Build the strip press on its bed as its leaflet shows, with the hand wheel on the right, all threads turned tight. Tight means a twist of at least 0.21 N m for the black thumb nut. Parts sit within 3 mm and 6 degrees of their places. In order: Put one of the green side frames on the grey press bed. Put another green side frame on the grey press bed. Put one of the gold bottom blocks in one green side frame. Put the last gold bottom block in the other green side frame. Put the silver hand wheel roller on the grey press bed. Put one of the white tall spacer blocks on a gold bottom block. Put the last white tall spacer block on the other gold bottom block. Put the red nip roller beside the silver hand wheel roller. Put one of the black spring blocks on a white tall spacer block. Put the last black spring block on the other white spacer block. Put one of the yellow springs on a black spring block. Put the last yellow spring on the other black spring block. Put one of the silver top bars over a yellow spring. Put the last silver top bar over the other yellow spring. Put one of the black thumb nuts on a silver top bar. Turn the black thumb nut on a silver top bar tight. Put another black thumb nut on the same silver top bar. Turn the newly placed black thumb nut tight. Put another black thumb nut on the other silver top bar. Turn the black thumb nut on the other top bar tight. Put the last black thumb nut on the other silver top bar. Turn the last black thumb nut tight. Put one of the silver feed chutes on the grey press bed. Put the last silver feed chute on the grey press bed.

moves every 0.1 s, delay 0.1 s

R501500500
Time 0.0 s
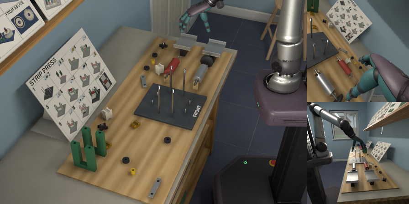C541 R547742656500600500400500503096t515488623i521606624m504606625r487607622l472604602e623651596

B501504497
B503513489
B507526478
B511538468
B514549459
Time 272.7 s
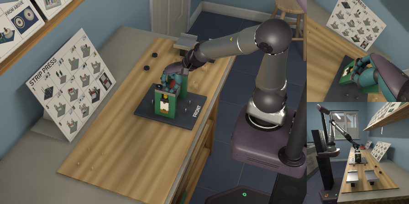C541 R519761575499600499413499549012t529541620i524566625m506569625r490541563l478540557e586657507

Rt481466503m500501500r500500502
Rt492494500
Rt500508500
Rt503512500
Rt503509500
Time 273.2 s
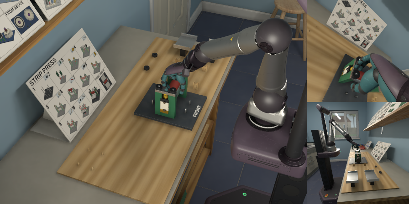C541 R520762575500600500412500548040t513517625i524572626m506573625r490540566l479539559e586657507

hold
hold
hold
hold
R501499501500496500500
R501500501500483500500e506491527
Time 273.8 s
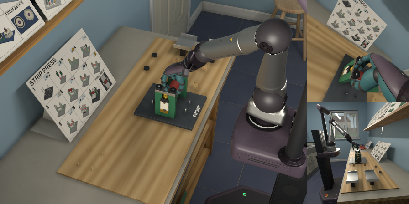C541 R520761575500600500412500548036t515521625i524572626m506573625r490540566l479539559e586657507

R501500501500467500500e505487544
R501499501500455500500e486494538
R501498502500448501500e460506522
R500499501500445501500e444514517
R500500500499441500500
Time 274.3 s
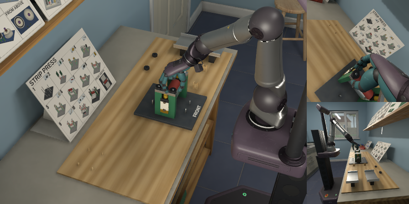C541 R520761575500600501401500487036t515521625i524572626m506573625r490540566l479539559e578656520

R501500500499440500500
R502500501499438500500
R502500500499438500500
R502500500499438499500
R502500500499446499500
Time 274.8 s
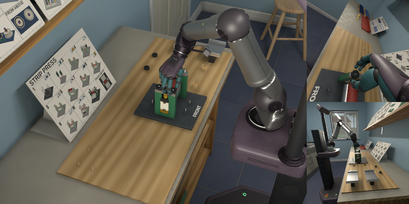C541 R520761575499600501450500414036t515521625i524572626m506573625r490540566l479539559e558663532

R502500500499465499500
hold
hold
Rt500505500i500494500m500495500
hold
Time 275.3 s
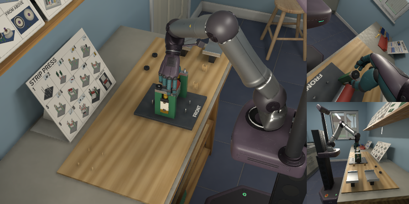C541 R520761575500600500478500402036t515521625i524572626m506572625r490540566l479539559e554666535

Rt500505500i500493500m500495500
Rt500505500i500496500m500495500
Rt500502499i500498499m500499499
Rt501509498i499495499m500496499r500500498l500500499
R501500500t501511497i499494498m500496498r500500497l500500497
Rt501508498i499496499m500497499l501500497
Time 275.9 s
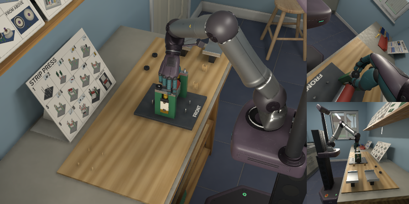C541 R520761575500600500478500402023t515527624i524564625m506565625r490540566l479539559e554666535

Rt501509498i499495499r500500497
Rt501511497i499495498m500497499r500500497l501501498
Ri499494498l500500498
Rt501512497i499493498m500495499r500500497l500500498
Rl500500498
Rt500513497r500501497l500501498
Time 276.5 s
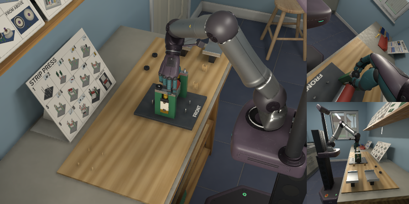C541 R520761575500600500478500402020t515529624i524563625m506564625r490540560l479540554e554666535

R501499500500506500500t501518495i499491497m500493497l500501498
R501500500500521500500t502524492i498488496m499490496
R501500500500536500500r500501498l500501499
R501499500500546500500t503526491i498487496m499488495l500501499
R500499501500548501500t506529489i498486496m500486494
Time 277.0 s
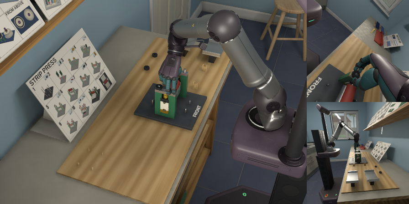C541 R520762575500600500460500408019t512529624i524562625m506564625r490541557l479541552e556664533

R500499501500545501500t509531487i497486495m500485493r499501499
R500499501500540501500t512531488
R499499502501535500500t516530488m499484493r499501499
R499499503501528500500
R500499502500517500500t521530488i497487495
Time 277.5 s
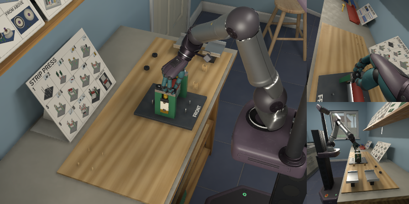C541 R521762575500600499414500449015t503532622i524560625m506564625r490542556l478542551e568658527

hold
Rt522530488i497486495
R502499501501502500500t523530487
hold
Rt522529487i496483493
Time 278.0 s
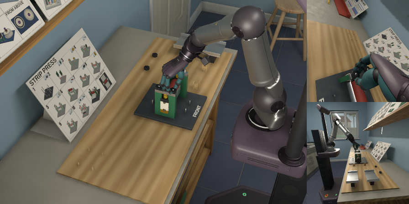C541 R520762576500600499407500463014t506533623i525562626m506562624r489543556l478542551e572657526

R502499499
R502499499500504500500t523529487i495481492
R502499499500513500500
R502499499500521500500
R502499499500525500500
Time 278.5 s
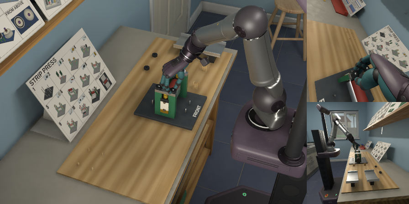C541 R520761576500600500404500474013t507533623i524564626m505559623r489543556l478542551e575656524

R503499497500525500500i496479492m500490495
R503499494500523500500t509526489i498482494m500493497
R503499494500519500500
R502499494499512500500
R501500494t511525489i497478492m500494498
